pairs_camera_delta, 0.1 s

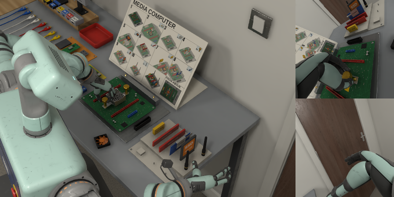R 183 197 1270, 34 -39 86, 94 16 -30, 81, tips 13 -10 103, 18 89 104, 3 90 105. L -168 6 1717, -2 70 72, -100 3 -6, 16, tips 12 -25 104, 18 -53 104, 3 -54 105. Base. Camera 1306, 1 -69 -72

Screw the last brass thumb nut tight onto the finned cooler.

R: position x=+1 y=+0 z=+0 rotation rx=+0.1 ry=+0.0 rz=+0.0 | L: position x=+0 y=-2 z=+2 rotation rx=-0.3 ry=+13.1 rz=+13.4 grip=-15 thumb thumb_x=+1 thumb_y=-9 thumb_z=-2 index index_x=-1 index_y=+4 index_z=-1 middle middle_x=+1 middle_y=+5 middle_z=-2 | base forward=+0 left=+0 turn_left=+0.0
